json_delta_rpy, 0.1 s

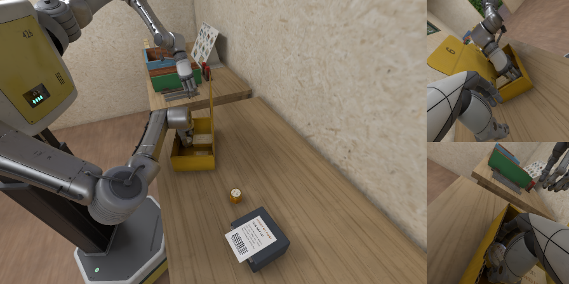R 458 166 19, -1 1 -100, 0 100 1, 43, tips 13 19 134, 26 77 135, 7 79 136, -11 47 60. L 474 363 161, 17 4 -99, -25 97 0, 43, tips 14 -21 134, 25 -80 136, 6 -80 135, -11 -81 131. Base. Camera 612 -515 614, -3 74 -67, 100 -1 -6

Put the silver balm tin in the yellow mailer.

{"right": {"grip": 0.27, "thumb": {"thumb_x": 0.0, "thumb_y": -5.0, "thumb_z": 1.1}, "index": {"index_x": 1.3, "index_y": 2.8, "index_z": 0.6}, "middle": {"middle_x": 0.1, "middle_y": 3.0, "middle_z": 1.9}}}
